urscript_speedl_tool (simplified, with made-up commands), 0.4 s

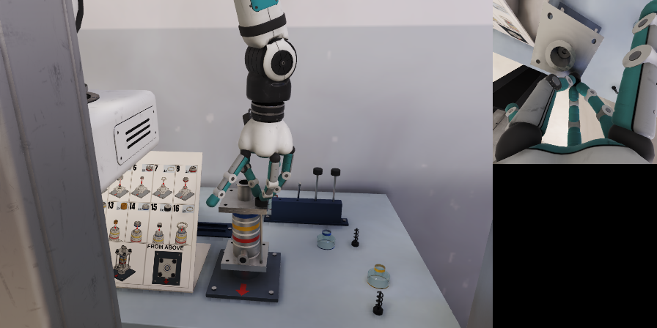R 30 295 666, -4 100 6, 82 7 -57, 6, tips 0 -12 148, 111 -36 131, 6 8 147, -7 7 146, -112 -36 130. Base. Camera 520, 0 34 94, 100 1 0

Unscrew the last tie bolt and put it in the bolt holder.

speedl(in_tool([0.000, 0.000, -0.001, 0.00, 0.00, -1.99]), a=5)
rq_move(250)
set_thumb([0.000, 0.006, -0.005])
set_index([0.000, 0.000, 0.000])
set_middle([0.000, 0.000, 0.000])
set_ring([0.005, 0.004, 0.002])
set_little([0.000, 0.000, 0.000])
set_base([0.000, 0.000, 0.000])
